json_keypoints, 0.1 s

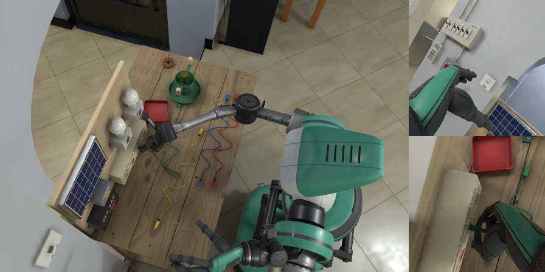R 742 -11 59, 53 57 -63, 0 -74 -67, 0, tips 15 37 105, 18 58 108, 6 45 63, -10 43 56, -22 41 51. L 426 349 504, 96 -24 -12, -27 -90 -33, 96, tips 15 12 123, 21 -106 124, 4 -106 125, -13 -107 122, -28 -104 102. Base. Camera 382 490 1423, 9 -42 -90, -96 -28 4
{"right": {"points": [679.4, -79.1, 135.2, 742.4, -3.5, 65.9, 742.3, -18.3, 52.4], "thumb": [15.4, 37.3, 104.6], "index": [18.2, 58.5, 108.2], "middle": [6.3, 45.0, 62.9], "ring": [-9.8, 43.4, 56.0], "little": [-22.2, 41.5, 51.2]}, "left": {"points": [310.7, 378.0, 519.1, 410.6, 296.6, 485.1, 441.9, 401.4, 523.7], "thumb": [15.0, 12.0, 123.1], "index": [21.1, -105.6, 124.2], "middle": [4.0, -106.2, 125.3], "ring": [-12.6, -106.9, 121.5], "little": [-28.1, -104.4, 102.2]}, "base": [0.0, 0.0, 0.000]}

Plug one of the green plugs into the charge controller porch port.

{"right": {"points": [679.6, -79.3, 135.5, 742.6, -3.3, 66.4, 742.6, -18.2, 53.0], "thumb": [20.4, 54.3, 94.6], "index": [23.2, 37.5, 95.2], "middle": [6.3, 46.0, 60.9], "ring": [-10.8, 44.4, 54.0], "little": [-22.1, 42.2, 50.4]}, "left": {"points": [313.8, 378.3, 518.2, 413.6, 296.8, 484.0, 444.9, 401.6, 522.5]}, "base": [0.2, 0.0, 0.000]}
